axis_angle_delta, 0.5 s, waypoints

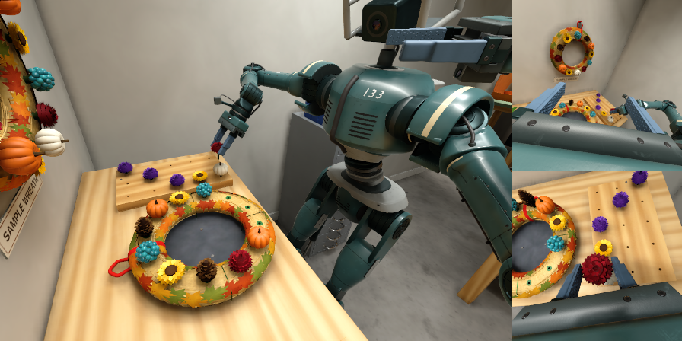R 417 -246 126, 59 4 -81, 8 -100 0, 52. L 309 218 470, 71 -70 -7, -70 -71 11, 110. Base. Camera 649 443 473, -42 -75 -51, -89 46 5

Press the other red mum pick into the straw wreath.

right position: 2.2 14.2 -1.6; rotation: 0.96 0.14 -0.25 0.1; gripper: 4.2
left position: 0.0 0.0 0.0
base: 0.0 0.0 0.0
